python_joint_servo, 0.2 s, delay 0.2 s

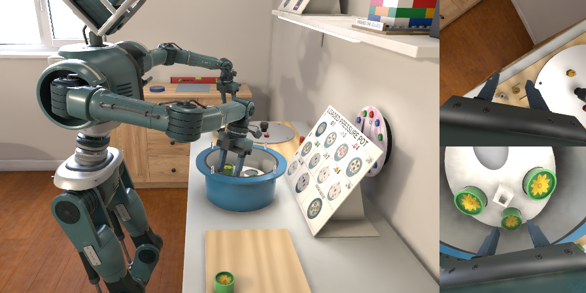R joints 83 12 -95 80 -91 97 16, 446 -47 104, -16 -21 -96, 80 -60 0, 58. L joints 89 83 -106 57 -87 66 29, 377 726 104, 11 18 -98, 82 -57 -1, 56. Torso joints 467. Base. Camera 534 -1089 635, -10 91 -39, 99 12 1
right.servo_j([1.457, 0.209, -1.660, 1.404, -1.585, 1.700, 0.284])
right.gripper.move(0.058)
left.servo_j([1.558, 1.455, -1.844, 0.987, -1.527, 1.153, 0.510])
left.gripper.move(0.056)
torso.move(0.467)
base.move(0.000, 0.000, 0.000)

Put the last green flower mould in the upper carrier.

right.servo_j([1.630, 0.372, -1.667, 1.530, -1.444, 1.766, 0.249])
left.servo_j([1.574, 1.460, -1.837, 0.991, -1.539, 1.172, 0.510])
torso.move(0.460)
